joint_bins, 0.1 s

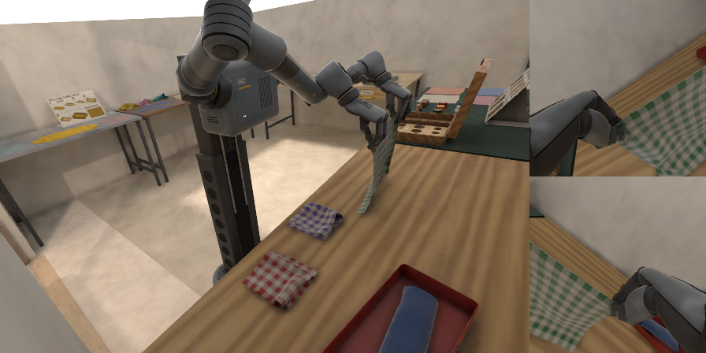R joints 111 47 -107 125 54 -63 115, 524 40 1068, 6 6 -100, 100 1 7, 0, tips 17 42 123, 24 53 126, 6 48 125, -13 48 121. L joints 4 62 -3 133 45 -77 43, 523 298 1061, 6 -6 -100, -100 -2 -6, 0, tips 15 -42 124, 24 -52 125, 6 -52 125, -13 -48 121. Torso joints 705. Base. Camera 749 -716 1379, -58 66 -47, 78 61 -11

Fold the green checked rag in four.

125 125 125 123 122 131 130 0 128 128 128 128 128 128 128 128 128 128 128 128 131 126 121 123 121 133 127 0 128 128 128 128 128 128 128 128 128 128 128 128 129 128 128 128
